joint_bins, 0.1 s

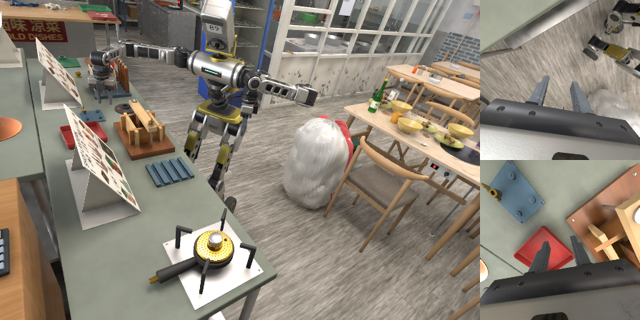R joints 89 68 -84 92 -90 95 -9, 451 -387 953, 0 1 -100, -55 83 0, 40. L joints 114 75 -95 122 -75 102 -22, 341 310 1032, 1 0 -100, -94 -34 -1, 42. Torso joints 384. Base. Camera 1343 666 1603, -77 -26 -58, -42 89 16

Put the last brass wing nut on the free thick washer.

124 134 128 118 127 125 100 92 128 128 128 128 128 128 128 98 128 128 128 128
